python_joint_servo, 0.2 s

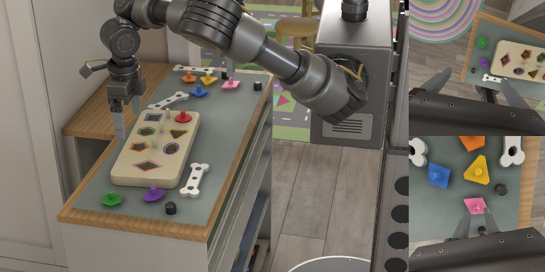R joints 117 54 -124 122 -72 7 -26, 434 -371 70, 0 0 -100, 1 -100 0, 31. L joints 137 31 -133 92 -75 38 141, 541 331 258, 0 0 -100, 0 -100 0, 110. Torso joints 639. Base. Camera 44 1634 1024, 20 -84 -51, -98 -22 -4
right.servo_j([2.045, 0.942, -2.156, 2.138, -1.263, 0.125, -0.451])
right.gripper.move(0.031)
left.servo_j([2.393, 0.542, -2.315, 1.609, -1.304, 0.669, 2.465])
left.gripper.move(0.110)
torso.move(0.639)
base.move(0.000, 0.000, 0.000)

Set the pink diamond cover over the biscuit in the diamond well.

right.servo_j([1.999, 0.939, -2.163, 2.125, -1.239, 0.086, -0.459])
left.servo_j([2.392, 0.540, -2.316, 1.606, -1.304, 0.670, 2.463])
